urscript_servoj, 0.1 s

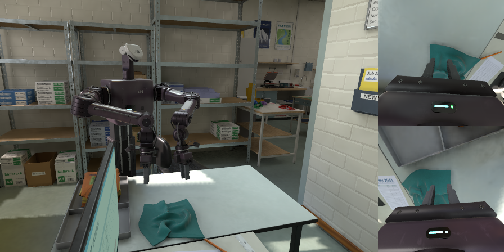R joints 90 29 -104 90 -78 -14 96, 539 -151 140, 20 -14 -97, -80 56 -24, 30. L joints 86 9 -98 62 -70 -9 44, 617 19 140, 24 -4 -97, 96 -15 24, 31. Torso joints 740. Base. Camera 1467 -639 662, -76 60 -24, 62 78 2
servoj([1.5738, 0.5067, -1.8070, 1.5730, -1.3589, -0.2441, 1.6784]) # right
rq_move(186) # right
servoj([1.5018, 0.1535, -1.7149, 1.0812, -1.2218, -0.1651, 0.7647]) # left
rq_move(184) # left
set_torso([0.740])
set_base([0.000, 0.000, 0.0000])

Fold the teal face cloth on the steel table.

servoj([1.5820, 0.4912, -1.8836, 1.5486, -1.2836, -0.2089, 1.6696]) # right
rq_move(172) # right
servoj([1.4717, 0.1180, -1.7338, 1.0108, -1.2056, -0.1470, 0.7348]) # left
rq_move(173) # left
set_base([0.000, 0.000, 0.0001])
